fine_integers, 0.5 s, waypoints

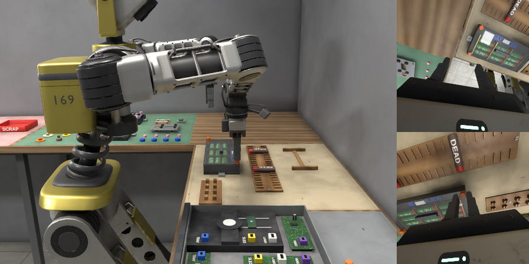R 360 142 62, 0 0 -100, -13 -99 0, 19. L 307 428 171, 0 0 -100, 1 -100 0, 60. Base. Camera 177 -937 449, 6 96 -27, 100 -7 -3
35983,14203,6195,-31333,2020,-29,1885,30688,42769,17149,-31399,-83,44,6027,0,0,0

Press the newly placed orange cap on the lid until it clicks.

35981,14200,5853,-31335,2021,-20,0,30689,42770,17150,-31399,-83,43,6027,11,0,-2
